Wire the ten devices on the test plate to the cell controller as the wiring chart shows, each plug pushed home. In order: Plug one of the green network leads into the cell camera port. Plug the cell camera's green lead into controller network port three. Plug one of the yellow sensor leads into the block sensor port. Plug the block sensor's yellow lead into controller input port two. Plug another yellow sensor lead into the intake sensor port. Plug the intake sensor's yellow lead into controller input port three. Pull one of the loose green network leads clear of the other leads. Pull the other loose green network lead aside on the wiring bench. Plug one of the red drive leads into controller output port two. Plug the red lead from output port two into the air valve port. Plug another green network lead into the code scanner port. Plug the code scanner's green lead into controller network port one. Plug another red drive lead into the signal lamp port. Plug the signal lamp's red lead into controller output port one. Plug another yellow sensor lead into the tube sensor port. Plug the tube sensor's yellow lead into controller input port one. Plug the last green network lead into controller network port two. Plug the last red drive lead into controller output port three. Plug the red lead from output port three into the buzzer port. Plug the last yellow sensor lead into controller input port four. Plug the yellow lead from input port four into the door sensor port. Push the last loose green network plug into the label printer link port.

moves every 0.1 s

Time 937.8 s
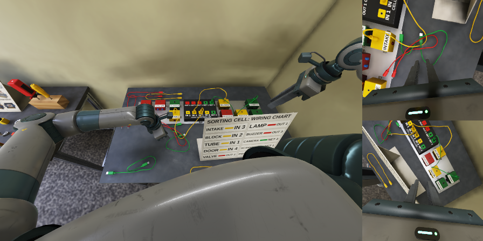C559 R602611334480597515561501579028e659563253 L478667318521598508541499409023e381593290 E481558

L518530510498496506500e534513516
L515532507498496506500
L509531505499496504500
L505528502
L501518500500499501500
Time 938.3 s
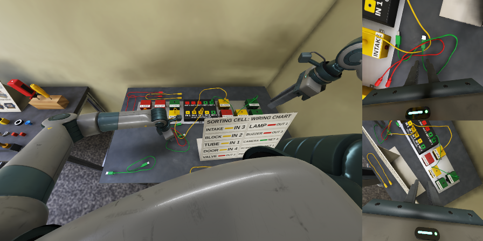C559 R602611334480597515561501579028e659563253 L483680321514599507545500411023e392599294 E481558

hold
hold
hold
L500499499500500500478
hold
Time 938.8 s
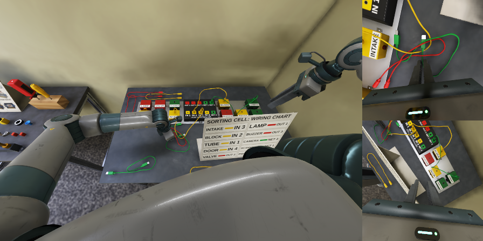C559 R602611334480597515561501579028e659563253 L483681321513599506545500411003e393601294 E481558

hold
hold
hold
L499494499498500504500
L498490499496500509500
L499487499494501514500
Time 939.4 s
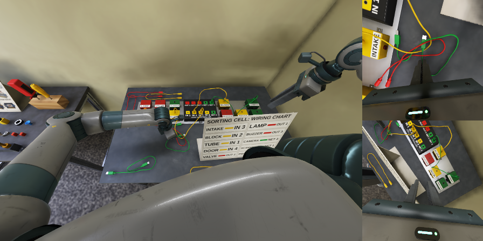C559 R602611334480597515561500579028e659563254 L483680321508600504545500411003e395599296 E481558

L499487498492501517500
L499486498491502518500
L498486498491501519500
L498486499491501519500
L498486498491501519500
